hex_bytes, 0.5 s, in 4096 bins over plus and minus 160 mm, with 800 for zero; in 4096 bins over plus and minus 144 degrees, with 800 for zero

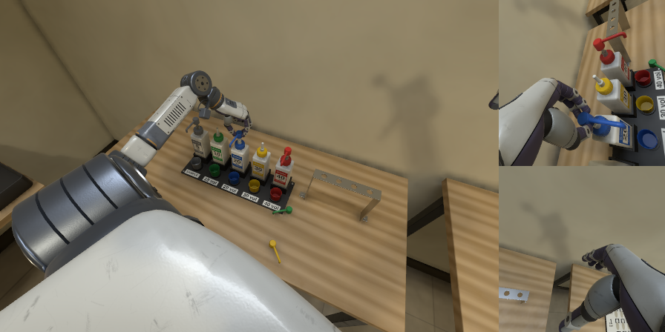R 417 199 322, 0 100 0, 69 0 72, 96, tips 15 -12 123, 21 106 124, 4 106 125, -13 107 122, -28 104 102. L -38 540 571, 5 100 2, -99 5 -12, 14, tips 15 -32 123, 24 -62 125, 6 -61 124, -10 -40 59, -21 -40 53. Base. Head 44 52. Camera 774, 0 79 62, 100 0 0

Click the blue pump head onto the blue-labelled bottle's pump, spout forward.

8008008008008008000008008008008008008008008008008008008008008008008007FA7E8800804806FF78008008008008008008008008008017F57F27F87ED7EA800800800800800
